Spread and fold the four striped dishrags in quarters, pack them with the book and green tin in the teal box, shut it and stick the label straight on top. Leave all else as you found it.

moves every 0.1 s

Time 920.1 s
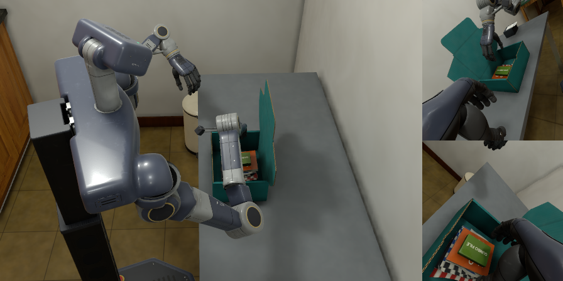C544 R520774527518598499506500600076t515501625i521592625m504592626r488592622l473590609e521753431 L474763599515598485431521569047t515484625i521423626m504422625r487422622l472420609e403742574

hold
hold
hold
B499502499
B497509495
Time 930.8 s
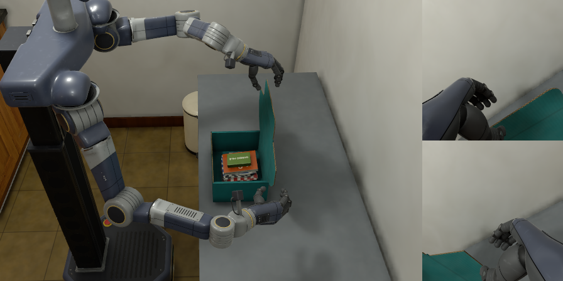C544 R546756460523526594597500476043t515518624i521577625m504576625r488577622l472579609e435752443 L545709533528596501404528498044t515483625i521424626m504424626r487423622l472421609e478692602

L501507501t500498500i500503500r500503500l501503500
L502511501t500492499i500506499m500503499r500502500
L503513501t500499500i500502500m500501500r500503500l500503500e499504502
L502513501499500500500t500494499i500504499m500503499l500502500
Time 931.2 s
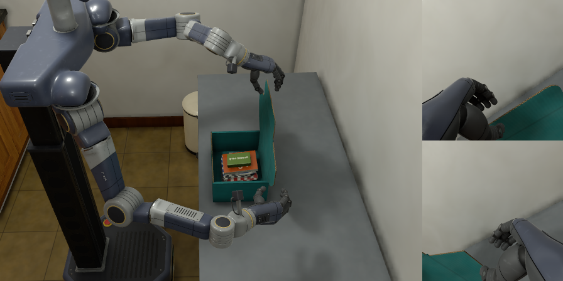C544 R546756460523526594597500476043t515518624i521577625m504576625r488577622l472579609e435752443 L546714533528596501404528498036t515478624i521428625m504426625r487426622l473424609e478694602

L501513501t500498500i500501500m500503500r500503500l500503500
L499514501t500497500i500502500m500501500
L499513501500500500500t500493499i500504500m500502500r500504500l500504500
L498514501t499500500i500501500m500501500
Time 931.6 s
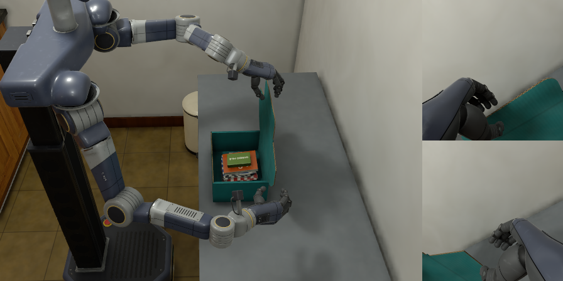C544 R546756460523526594597500476043t515518624i521577625m504576625r488577622l472579609e435752443 L547720533527596500404527497030t515475624i521431625m504428625r488429622l473427609e477698603

L499512501t500496500i500503500m500502500r500503500l500503500
L499509501t500501501i500501500m500503500
L499505501t500497500i500502500m500501500
Lt501491498i500506499m500503500
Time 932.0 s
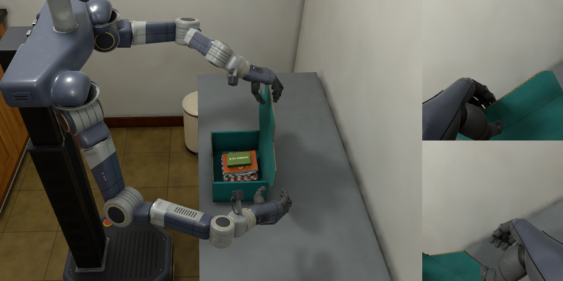C544 R546756460523526594597500476043t515518624i521577625m504576625r488577622l472579609e435752443 L547725533527596501404527497026t515473624i521433625m504431625r488432622l472430609e476701603

Lt500501500i500499500m500501500
Li500498500m500501500
hold
Lt500497500i500504500m500504500r500505500l500505500
